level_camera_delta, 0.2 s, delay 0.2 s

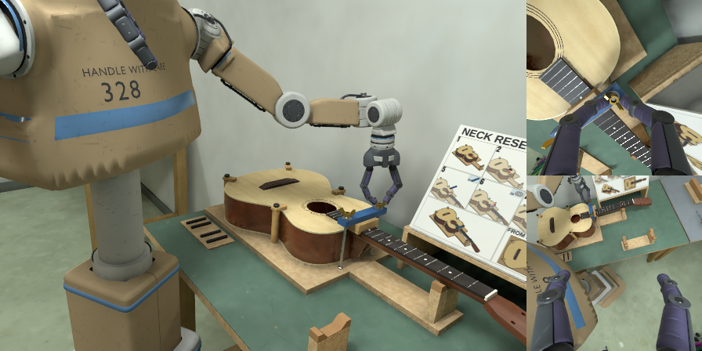R -150 26 515, 48 83 29, 34 13 -93, 126, tips 0 -74 146, 0 74 147. L 332 420 975, 10 99 -1, 99 -10 0, 15, tips 0 17 146, 0 -15 146. Base. Camera 612, 1 35 94, 100 -4 0

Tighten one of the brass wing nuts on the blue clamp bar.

R500500500 L500500500500494500502t500500500i500498500 B500500500
